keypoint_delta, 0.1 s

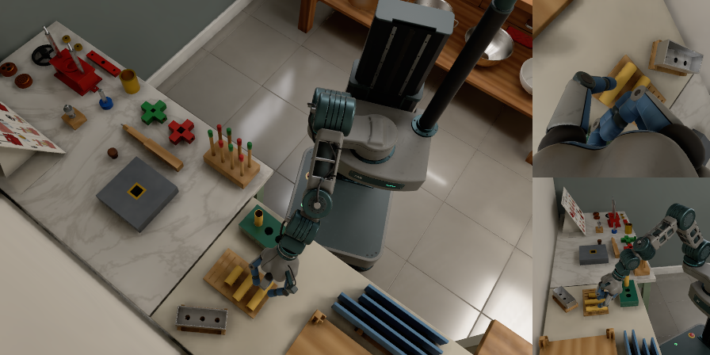R 35 1267 279, -34 86 -37, -80 -5 60, 29, tips 0 -24 157, -23 0 94, 0 24 158, 17 0 124. Base. Camera 1335, 3 90 44, 100 -3 0

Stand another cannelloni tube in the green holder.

R501513501503500497496500502i499500503m500500500r504500495 B500500500
